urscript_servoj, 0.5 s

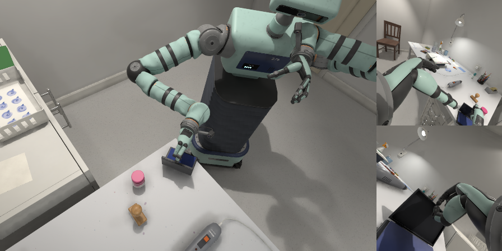R joints 44 70 -40 130 7 -101 122, 599 -309 76, 74 -27 -61, 57 -22 79, 0, tips 15 29 91, 16 44 91, 5 38 54. L joints 132 48 -63 139 100 -129 -139, 444 -41 316, 51 -75 -42, -83 -55 -3, 81, tips 13 10 103, 18 -89 104, 3 -89 105. Torso joints 90. Camera 909 -334 719, -58 7 -81, -6 99 13
servoj([0.7659, 1.2168, -0.6924, 2.2655, 0.1177, -1.7546, 2.1227]) # right
rq_move(255) # right
set_thumb([0.015, 0.029, 0.091]) # right
set_index([0.016, 0.044, 0.091]) # right
set_middle([0.005, 0.038, 0.054]) # right
servoj([2.2983, 0.8293, -1.1063, 2.4281, 1.7415, -2.2578, -2.4340]) # left
rq_move(0) # left
set_thumb([0.013, 0.010, 0.103]) # left
set_index([0.018, -0.089, 0.104]) # left
set_middle([0.003, -0.089, 0.105]) # left
set_torso([0.090])

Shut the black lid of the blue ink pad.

servoj([0.7660, 1.2164, -0.6932, 2.2638, 0.1181, -1.7541, 2.1222]) # right
rq_move(222) # right
set_thumb([0.015, 0.023, 0.091]) # right
set_index([0.014, 0.056, 0.091]) # right
set_middle([0.005, 0.037, 0.062]) # right
